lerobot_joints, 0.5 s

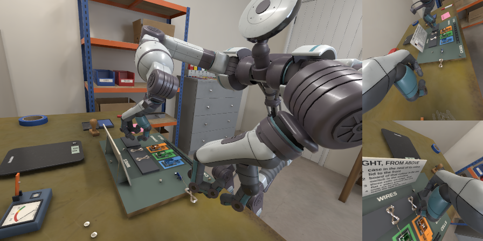R joints 141 25 -117 108 -102 95 -46, 707 -84 57, -13 -2 -99, 57 -82 -6, 3, tips 24 42 133, 27 75 136, 9 54 92. L joints 136 73 -105 107 112 -52 -35, 694 340 106, 0 0 -100, -50 87 0, 3, tips 24 -42 133, 27 -76 136, 9 -54 93. Torso joints 285. Base. Camera 918 526 357, -53 -79 -31, -84 53 9
{"right_j1.pos": 141.4, "right_j2.pos": 25.4, "right_j3.pos": -116.9, "right_j4.pos": 108.1, "right_j5.pos": -102.1, "right_j6.pos": 95.2, "right_j7.pos": -45.9, "right_grip.pos": 2, "right_thumb_x.pos": 23.8, "right_thumb_y.pos": 41.7, "right_thumb_z.pos": 133.3, "right_index_x.pos": 26.5, "right_index_y.pos": 75.4, "right_index_z.pos": 135.8, "right_middle_x.pos": 8.8, "right_middle_y.pos": 53.9, "right_middle_z.pos": 92.3, "left_j1.pos": 136.4, "left_j2.pos": 73.4, "left_j3.pos": -105.5, "left_j4.pos": 106.8, "left_j5.pos": 111.9, "left_j6.pos": -52.0, "left_j7.pos": -35.3, "left_grip.pos": 2, "left_thumb_x.pos": 24.0, "left_thumb_y.pos": -41.6, "left_thumb_z.pos": 133.3, "left_index_x.pos": 26.7, "left_index_y.pos": -75.6, "left_index_z.pos": 135.8, "left_middle_x.pos": 8.9, "left_middle_y.pos": -54.1, "left_middle_z.pos": 93.1, "t1.pos": 285.3, "forward.pos": 0.0, "left.pos": 0.0, "turn_left.pos": 0.0}

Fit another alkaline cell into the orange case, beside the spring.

{"right_j1.pos": 139.1, "right_j2.pos": 17.0, "right_j3.pos": -120.1, "right_j4.pos": 87.7, "right_j5.pos": -85.2, "right_j6.pos": 103.2, "right_j7.pos": -39.3, "right_grip.pos": 2, "right_thumb_x.pos": 23.8, "right_thumb_y.pos": 41.3, "right_thumb_z.pos": 133.3, "right_index_x.pos": 26.5, "right_index_y.pos": 75.4, "right_index_z.pos": 135.8, "right_middle_x.pos": 8.8, "right_middle_y.pos": 53.9, "right_middle_z.pos": 92.5, "left_j1.pos": 136.0, "left_j2.pos": 73.2, "left_j3.pos": -105.7, "left_j4.pos": 106.7, "left_j5.pos": 111.8, "left_j6.pos": -51.6, "left_j7.pos": -35.5, "left_grip.pos": 3, "left_thumb_x.pos": 24.0, "left_thumb_y.pos": -41.6, "left_thumb_z.pos": 133.3, "left_index_x.pos": 25.9, "left_index_y.pos": -75.9, "left_index_z.pos": 135.8, "left_middle_x.pos": 8.9, "left_middle_y.pos": -54.2, "left_middle_z.pos": 92.8, "t1.pos": 289.1, "forward.pos": 0.0, "left.pos": 0.0, "turn_left.pos": 0.0}
